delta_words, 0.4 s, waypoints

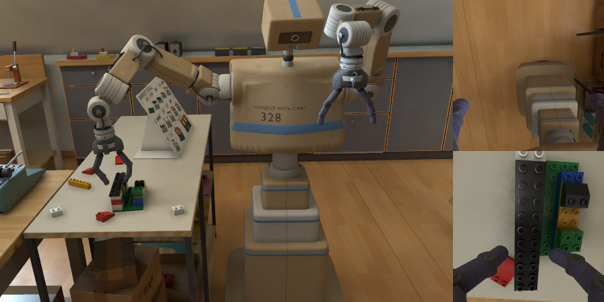R -369 573 1199, 8 100 1, 99 -8 10, 44, tips 0 -30 146, 0 30 146. L 332 373 1132, 0 100 0, -100 0 3, 126, tips 0 75 146, 0 -74 147. Base. Camera 666, -1 38 93, 100 3 0

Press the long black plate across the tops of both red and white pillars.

R right 1 down 11 open 1t500500500i500500500 L right 0 B500500500
